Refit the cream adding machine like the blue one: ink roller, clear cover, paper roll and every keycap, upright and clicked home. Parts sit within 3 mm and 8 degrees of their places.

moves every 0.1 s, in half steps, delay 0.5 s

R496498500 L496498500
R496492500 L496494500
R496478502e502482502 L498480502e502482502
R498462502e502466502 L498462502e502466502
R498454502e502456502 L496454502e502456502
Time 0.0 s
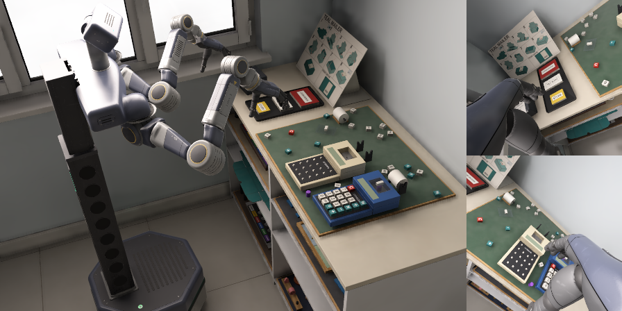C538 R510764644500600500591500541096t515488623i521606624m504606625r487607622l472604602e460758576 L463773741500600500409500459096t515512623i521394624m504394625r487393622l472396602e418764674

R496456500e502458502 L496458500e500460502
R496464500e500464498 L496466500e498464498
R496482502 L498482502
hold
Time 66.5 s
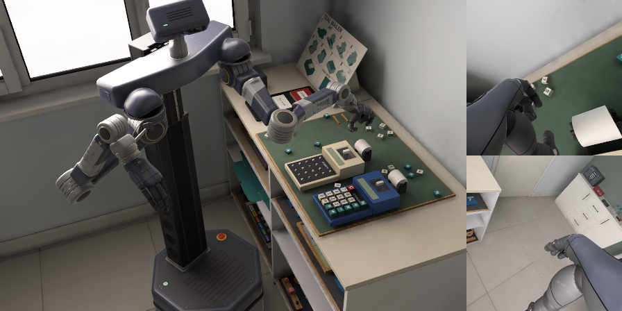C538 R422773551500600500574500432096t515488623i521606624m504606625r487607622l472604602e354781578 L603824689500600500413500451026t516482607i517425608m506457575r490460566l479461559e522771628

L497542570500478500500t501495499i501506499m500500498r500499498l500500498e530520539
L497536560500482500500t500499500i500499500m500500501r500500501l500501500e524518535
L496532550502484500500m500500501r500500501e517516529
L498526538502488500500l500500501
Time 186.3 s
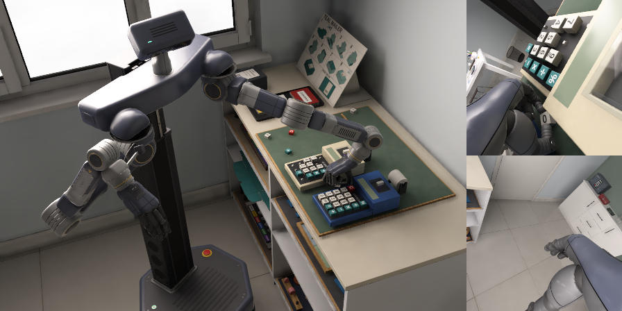C538 R422773524500600500580500440096t515488623i521606624m504606625r487607622l472604602e351781544 L572848633499598479600500494009t517471607i518438608m506456574r490460566l478461560e534762631

L475446517500494500500t500492496m500500497
L455442530500488500500m500500497r500500497l500500498
L438448545500482500500m500500497r500500497l500500498
L424468553500478500500e477452471
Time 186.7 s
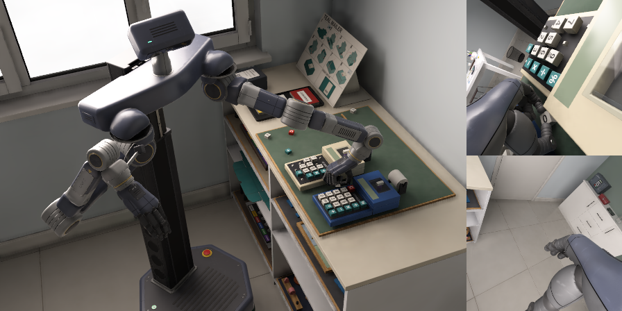C538 R422773524500600500580500440096t515488623i521606624m504606625r487607622l472604602e351781544 L572848633499598479600500494008t517470606i518438608m506456572r490460564l479461558e534761631

L416486558500478502500m500500497r500499497l500499498e483462483
L415496560500476502500e487476489
L417500562500476502500i501510494m500500497e494488494
L422502557500478502500e500496500
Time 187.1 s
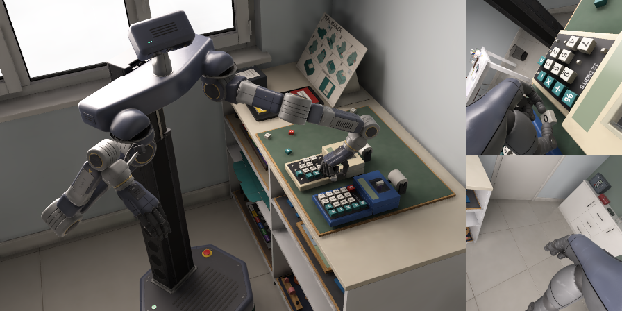C538 R422773524500600500580500440096t515488623i521606624m504606625r487607622l472604602e351781544 L567838636500598479600499499007t518470607i519439609m506456568r490460561l479461555e531751624

L430506549500480502500m500499498r499499499l500499499e506500508
L450512536502486500500
L469516523500492500500
L485514513r500498499l500499500
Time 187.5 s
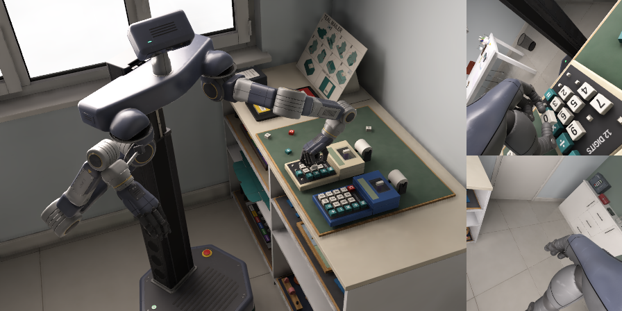C538 R422773524500600500580500440096t515488623i521606624m504606625r487607622l472604602e351781544 L550833648504598479599499516007t518470607i519439609m506456565r490459557l479460552e527742620

L494510504
hold
hold
hold
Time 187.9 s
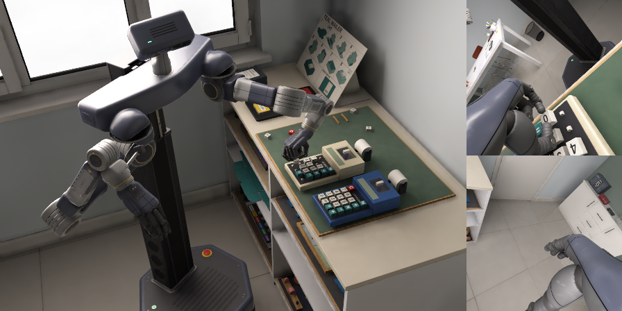C538 R422773524500600500580500440096t515488623i521606624m504606625r487607622l472604602e351781544 L535834658507598480595499531008t518470607i518439609m506455562r490458557l478459551e527742620

L500506502500504500500
L500510502500508500500
L498512500500508500500
L498510500
